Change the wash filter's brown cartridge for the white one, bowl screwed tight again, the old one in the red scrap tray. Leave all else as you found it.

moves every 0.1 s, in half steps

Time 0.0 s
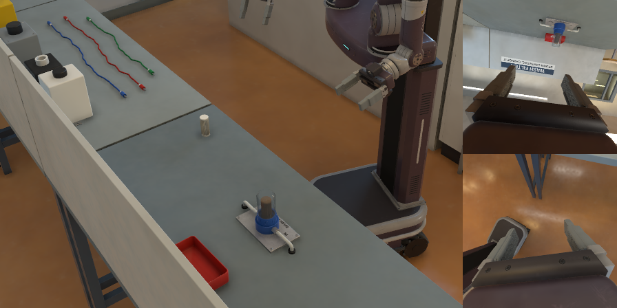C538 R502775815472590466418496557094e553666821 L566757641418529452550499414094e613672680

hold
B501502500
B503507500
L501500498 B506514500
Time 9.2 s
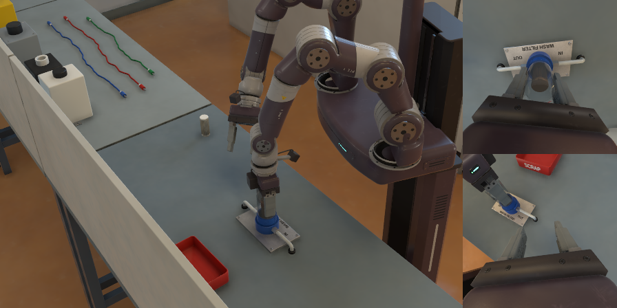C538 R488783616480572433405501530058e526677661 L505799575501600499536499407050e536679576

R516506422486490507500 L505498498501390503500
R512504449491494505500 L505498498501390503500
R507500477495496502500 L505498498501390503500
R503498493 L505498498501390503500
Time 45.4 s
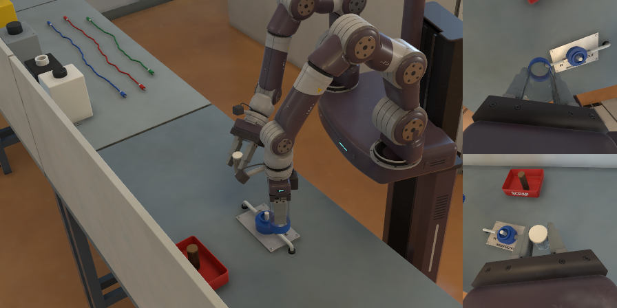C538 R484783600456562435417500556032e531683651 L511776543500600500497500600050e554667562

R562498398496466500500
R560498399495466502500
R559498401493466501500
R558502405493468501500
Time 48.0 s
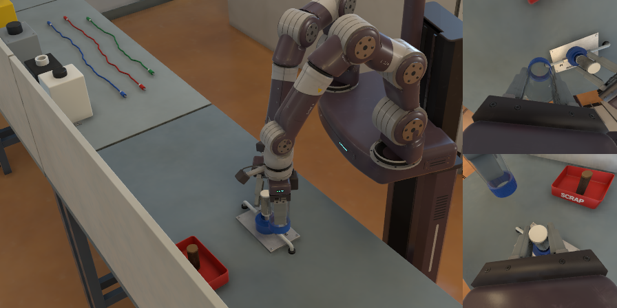C538 R502793569479558421403500526032e531695634 L511776543500600500497500600050e554667562

R501520503
R501522503
R501520503
R503514503
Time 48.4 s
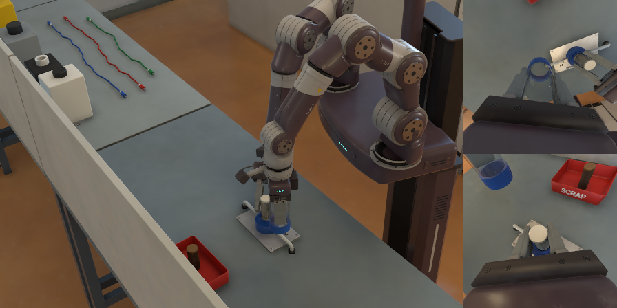C538 R502797569479557421403500526032e529699632 L511776543500600500497500600050e554667562

R501508503
R501504503
hold
hold
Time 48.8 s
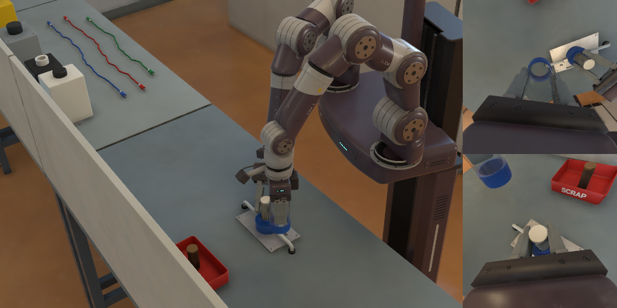C538 R502798569479557421403500526032e529700632 L512776543500600500497500600050e554667562

R501502503500500500522
hold
hold
R502498501
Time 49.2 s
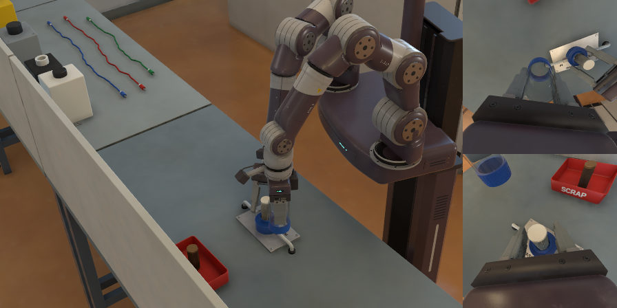C538 R502798570479557421403500526054e529700632 L511776543500600500497500600050e554667562

R505496504 L502498505
R507488520e511492522 L498498521500504500500
R510478540e517482539 L492498542500508500500
R512466567503500499500 L487496570500514500500
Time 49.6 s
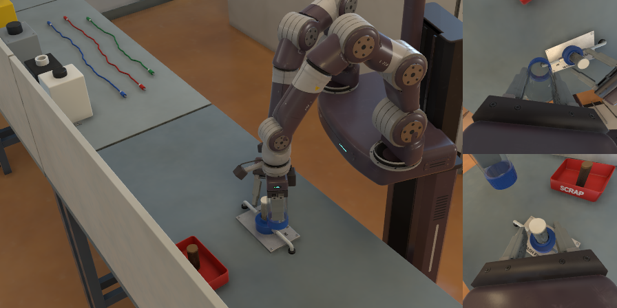C538 R503795575479557421403500526054e531698636 L510776549500600500501500600050e554667564

R506456587 L482496592500520500500
R485460595505500498500 L480498604500522500500
R463464593510500497500 L481500602502522501500
R448468587512500496500 L483510586502518501500
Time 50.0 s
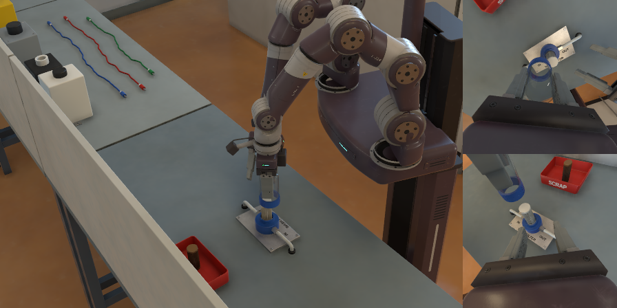C538 R498787595479562424403500526054e530688648 L506776569500600499517501599050e553667572

R445472579512500496500 L487524564502514501500
R456480562510500497500 L493542534502508501500
R470486542507500499500 L497556512
R487494523e496492509 L502562501e455528499
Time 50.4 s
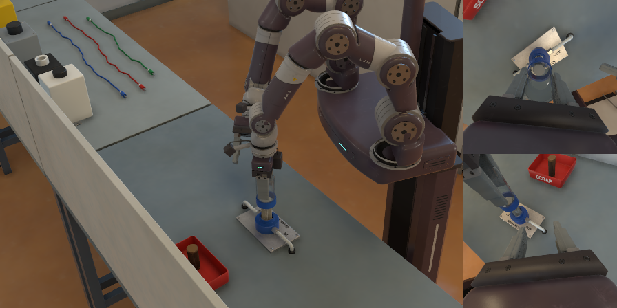C538 R490784606481567428403500526054e527682656 L504786576501600500521500598050e546672576

R495496507e493494501 L503558499e474514500
L503544499
L503528499
L503512499
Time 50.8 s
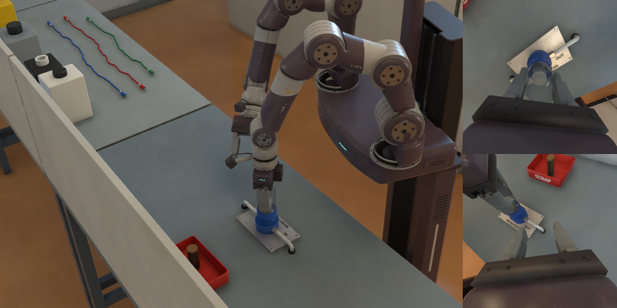C538 R489784607481567428403500526054e526681656 L505795575500600500521500598050e540677576

hold
hold
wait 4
R503498499 L501498498
hold
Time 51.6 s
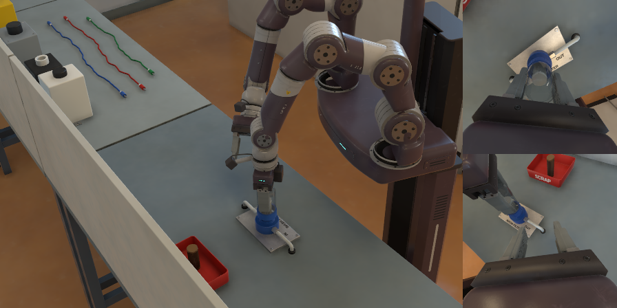C538 R489784607481567428403500526054e526681656 L505795575500600500521500598050e540677576

hold
hold
L502500501
hold
L500504500
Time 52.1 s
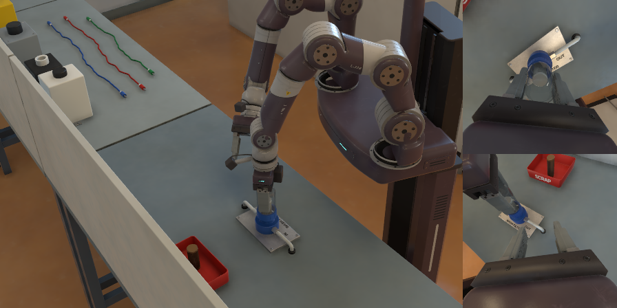C538 R490784607481567428403500526054e526681656 L504795575500600500521500598050e540677576

L500506500
L503508499
L503506499500508500500
L502502501500546500500
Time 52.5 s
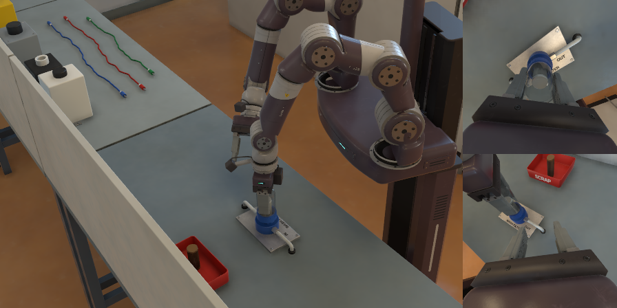C538 R489784607481567428403500526054e526681656 L504797575500600500523500597050e539679575

L501500498500588500500
L501500498500610500500
L501500498499614502500
L501500498497614501500
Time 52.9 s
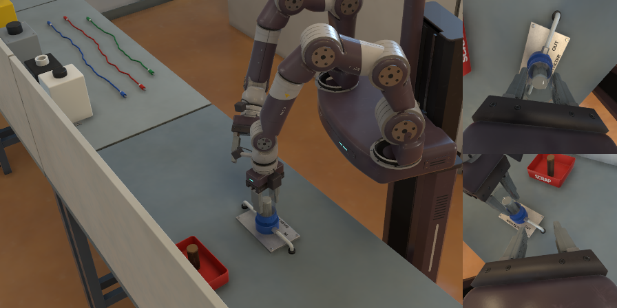C538 R490784607481567428403500526054e526681656 L504797575500600500582499558050e538679575

L501500498497614501500
L501500498497614501500
L501500498497614501500
L501500498497614501500
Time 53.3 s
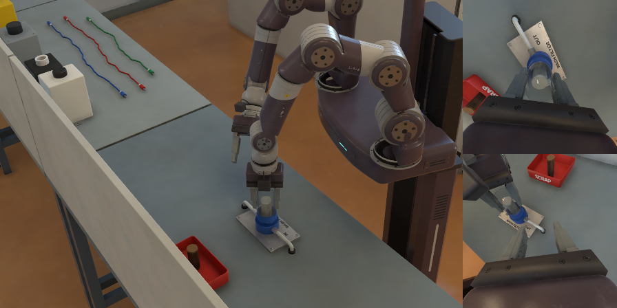C538 R490784607481567428403500526054e526681656 L505797575501600501598499478050e538679575

L499500497499614504500
L499500497499614504500
L499500497499614504500
L499500497499614504500
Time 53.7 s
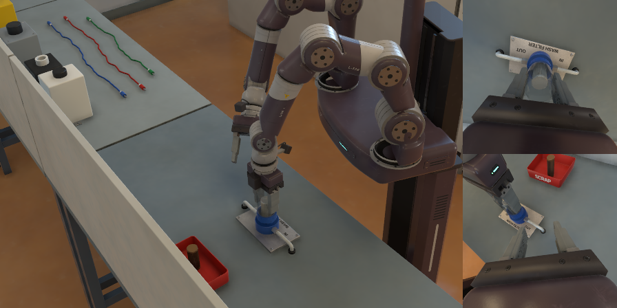C538 R490784607481567428403500526054e526681656 L505797575501600500550500413050e538679575

L498500499499614504500
L498500499499614504500
L498500499499614504500
L498500499500614504500
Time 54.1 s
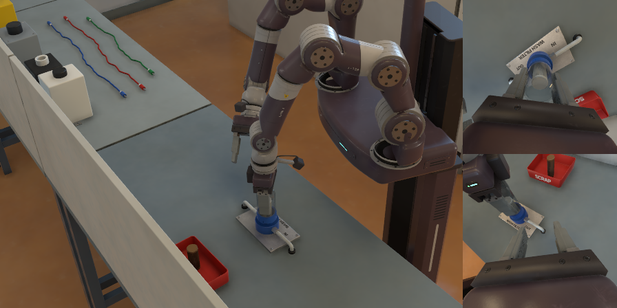C538 R490784607481567428403500526054e526681656 L505797575502600500469500405050e538679575

L498500499500614504500
L498500499500614504500
L498500499501614503500
L500500500501614503500
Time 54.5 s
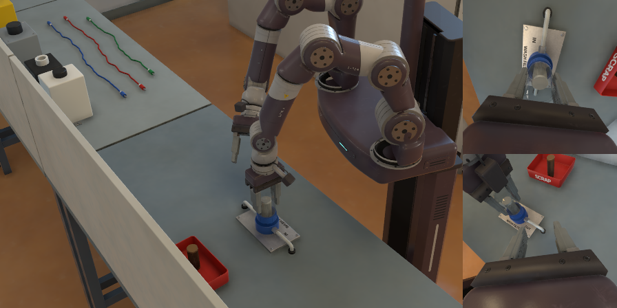C538 R490784607481567428403500526054e526681656 L505797575501600500409501459050e538679575

L500500500501614503500
L500500500501614503500
L500500500501614503500
L500500500501614503500
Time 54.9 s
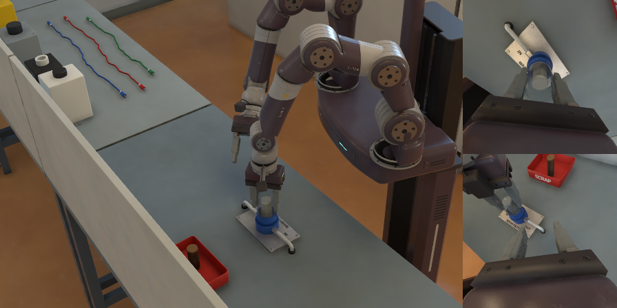C538 R490784607481567428403500526054e526681656 L504797575501600499408501540050e538679576

L500500500501614503500
L500500500501614503500
L500500500500606500500
L500500500500566500500
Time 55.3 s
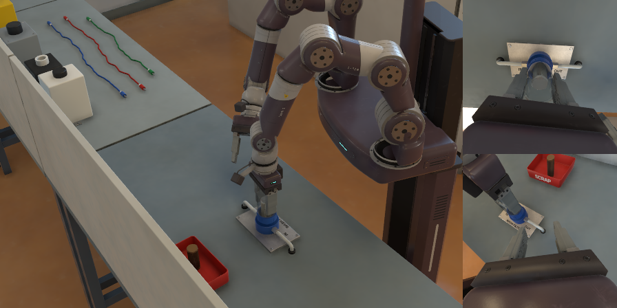C538 R490784607481567428403500526054e526681656 L504797575500600500466501594050e538679575

L502500501502526501500
hold
hold
L502500501500498500510
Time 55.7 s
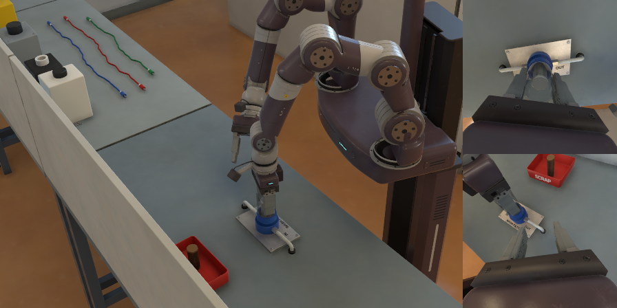C538 R489784607481567428403500526054e526681656 L504797575500600500477500597050e538679575

L502500501500498500508
L502500501502500501500
hold
L503498499500492500500
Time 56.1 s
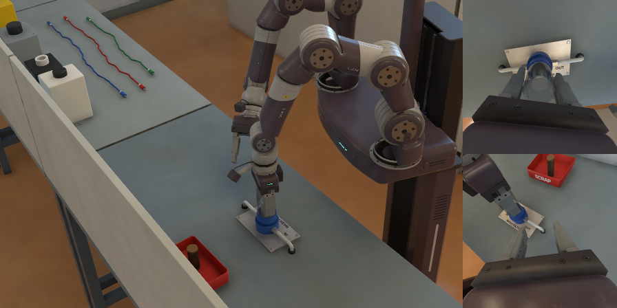C538 R489784607481567428403500526054e526681656 L504798575500600500477500597058e538679575

L503498499500454500500
L502498501500412500500
L502498501502390501500
L502498501502386501500
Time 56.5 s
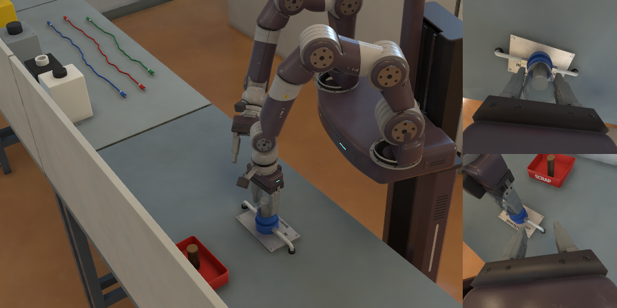C538 R490784607481567428403500526054e526681656 L504798575500600500431500572058e538679575

L502498501500386500500
L502498501500386500500
L502500501500386500500
L503500499502386501500
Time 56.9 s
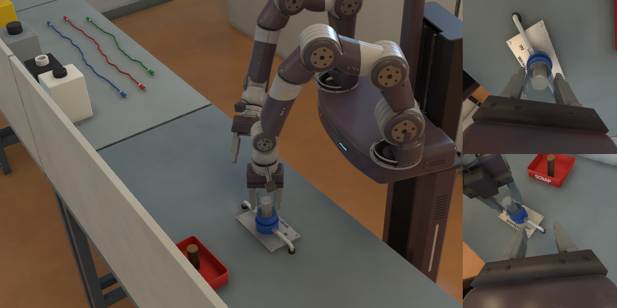C538 R490784607481567428403500526054e526681656 L504798575500600500400500497058e538679575

L502498501502386501500
L502498501501384498500
L502498501501386498500
L502498501502386501500
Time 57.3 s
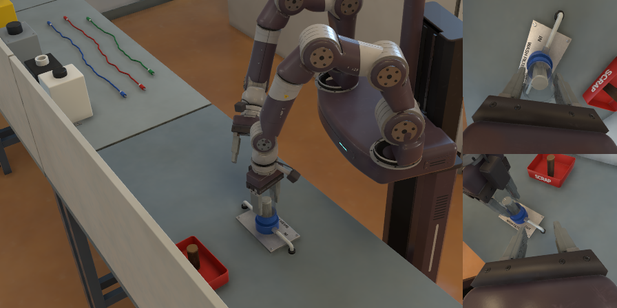C538 R490784607481567428403500526054e526681656 L504798575500600500428500430058e538679576

L502498501502386501500
L503498499502386501500
L503500499500386500500
L502500501500386500500
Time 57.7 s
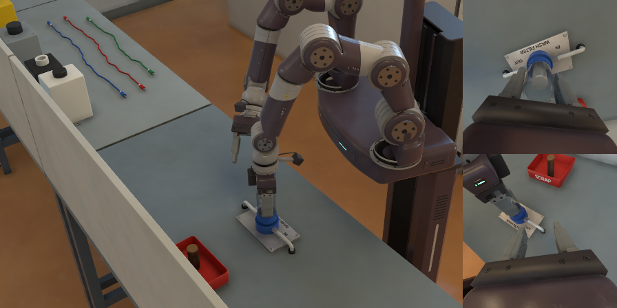C538 R490784607481567428403500526054e526681656 L504798575500600500503500400058e538679575

L502498501502386501500
L502498501502386501500
L503498499503386499500
L502498501503386499500
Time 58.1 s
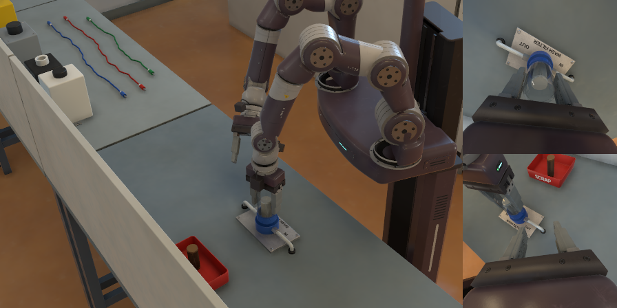C538 R490784607481567428403500526054e526681656 L505798575500600500576500435058e538679575

L502498501500386500500
L502498501500394500500
L502498501500432500500
L500500500500474500500
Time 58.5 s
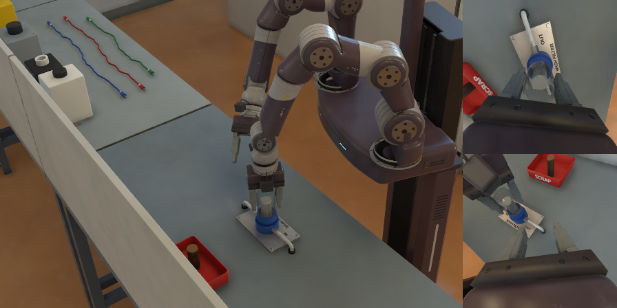C538 R490784607481567428403500526054e526681656 L505797575500600500600500508058e538679575

hold
L503498499499500502482
hold
L502498501
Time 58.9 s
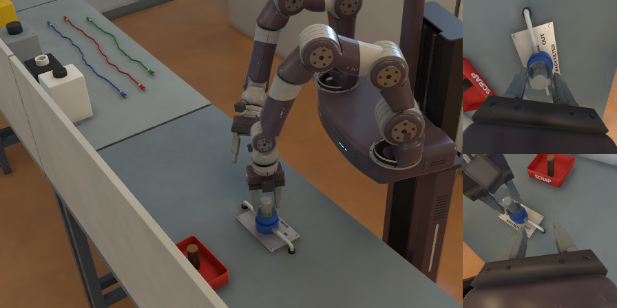C538 R489784607481567428403500526054e526681656 L505798575500600500599500513050e538679575

hold
L502498501500508500500
L502498501500548500500
L502498501500590500500
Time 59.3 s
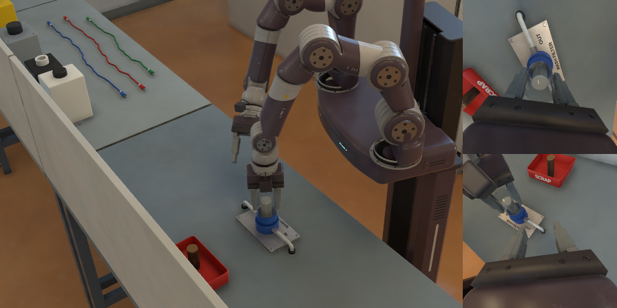C538 R490784606481567428403500526054e526681656 L504798575500600500599500490050e538679575

L502498501500610500500
L502498501500612500500
L502498501499614502500
L502498501499614502500
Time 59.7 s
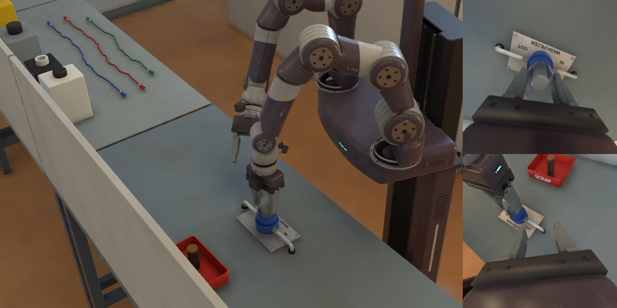C538 R489784607481567428403500526054e526681656 L504798575500600500560500420050e538679575

L502498501497614501500
L503498499497614501500
L503498499497614501500
L503498499497614501500
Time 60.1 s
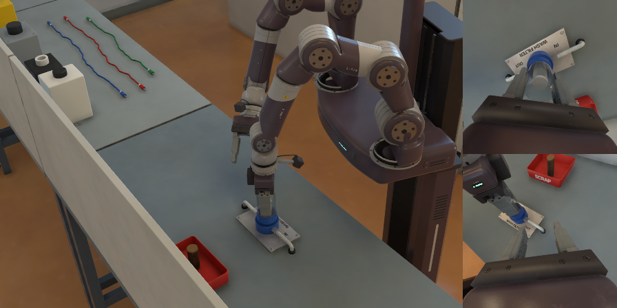C538 R489784607481567428403500526054e526681656 L504798575501600501481501402050e537679575

L503498499499616502500
L503498499499616502500
L503498499499614504500
L503498499499614504500
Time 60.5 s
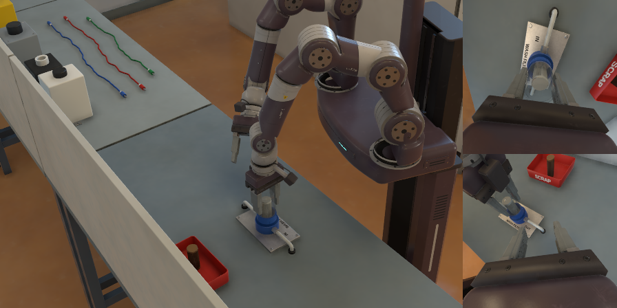C538 R489784607481567428403500526054e526681656 L505798575501600500414501449050e537679575

L501498498499614504500
L501498498499614504500
L501498498499614504500
L501498498499614504500
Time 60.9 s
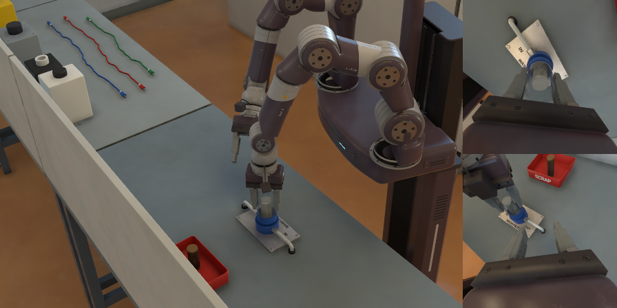C538 R490784607481567428403500526054e526681656 L505798575501600500404501530050e537679575

L501498498500614504500
L501498498500614504500
L501498498501616503500
L500498500501608503500
